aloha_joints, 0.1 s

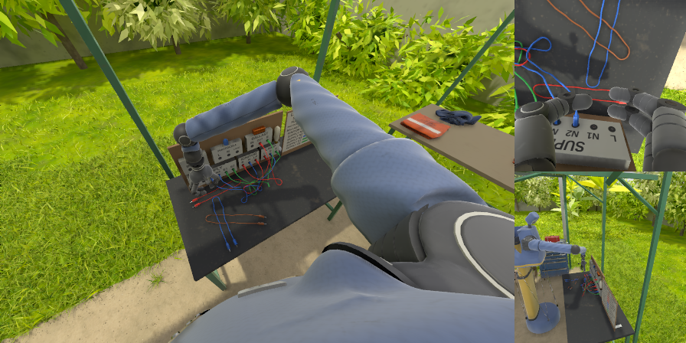R joints 87 18 -111 95 -69 -5 66, 727 1 146, 0 -1 -100, -19 98 -1, 24, tips 0 -24 158, 15 23 160, -15 23 160. Torso joints 917. Base. Head -23 49. Camera 131 -35 909, 60 -26 -76, -40 -92 0
[1.525, 0.313, -1.935, 1.665, -1.210, -0.089, 1.155, 0.16, 0.000, -0.024, 0.158, 0.015, 0.023, 0.160, -0.015, 0.023, 0.160, 0.917, 0.000, 0.000, 0.000, -0.407, 0.852]

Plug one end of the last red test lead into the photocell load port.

[1.485, 0.231, -1.926, 1.579, -1.198, -0.100, 1.152, 0.16, 0.000, -0.024, 0.158, 0.015, 0.023, 0.160, -0.015, 0.023, 0.160, 0.918, 0.000, 0.000, 0.000, -0.406, 0.851]
